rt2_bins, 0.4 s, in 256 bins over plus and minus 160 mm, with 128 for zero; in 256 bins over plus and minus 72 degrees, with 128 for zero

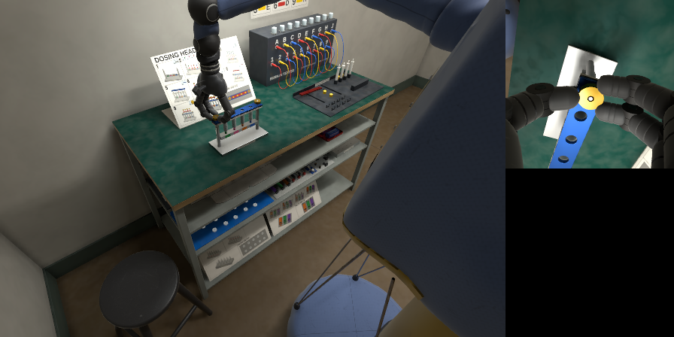R 728 95 941, 0 -1 -100, 98 20 0, 16, tips 0 -22 158, 15 16 159, -15 17 160. Base. Camera 25 554 1474, 54 -49 -68, -67 -74 -1

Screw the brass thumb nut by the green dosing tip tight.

0 128 128 128 128 128 128 231 128 125 129 128 129 129 128 131 130 128 128 128
